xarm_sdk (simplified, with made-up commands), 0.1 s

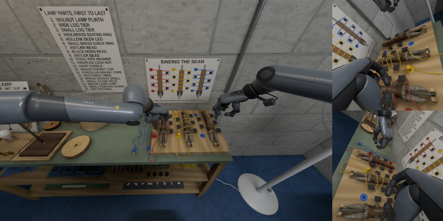R 531 -271 923, 0 0 -100, 45 90 0, 4, tips 18 32 107, 25 60 109, 6 44 75, -13 40 67. L 525 31 872, 5 6 -100, -62 78 1, 3, tips 17 -32 108, 25 -61 109, 6 -44 75, -13 -41 67. Base. Head 0 40. Camera 135 0 1282, 77 0 -64, 0 -100 0
right.set_servo_cartesian([530.8, -271.2, 923.4, 179.7, 0.1, 153.5])
right.set_gripper_position(35)
right.move_thumb(17.6, 31.7, 107.3)
right.move_index(25.2, 60.4, 108.9)
right.move_middle(5.6, 43.9, 74.8)
right.move_ring(-13.1, 39.9, 66.5)
left.set_servo_cartesian([524.7, 31.4, 872.2, 179.2, 4.6, -141.6])
left.set_gripper_position(31)
left.move_thumb(17.3, -32.2, 107.9)
left.move_index(25.2, -60.7, 109.2)
left.move_middle(5.6, -43.8, 75.0)
left.move_ring(-13.1, -40.5, 66.7)
base.move(0.0, 0.0, 0.0)
head.move(-0.1, 39.9)

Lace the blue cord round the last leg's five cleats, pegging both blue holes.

right.set_servo_cartesian([530.9, -271.5, 922.9, 179.8, 0.1, 153.5])
right.set_gripper_position(37)
right.move_thumb(17.5, 31.9, 107.2)
right.move_index(25.1, 60.5, 108.9)
right.move_middle(5.6, 43.4, 75.3)
right.move_ring(-13.2, 39.9, 66.6)
left.set_servo_cartesian([520.4, 62.5, 871.5, 179.2, 1.9, -150.1])
left.move_thumb(17.4, -32.3, 107.9)
left.move_index(25.2, -61.1, 109.2)
left.move_middle(5.6, -43.2, 74.7)
left.move_ring(-13.3, -40.0, 66.3)
base.move(-0.2, 0.0, 0.0)
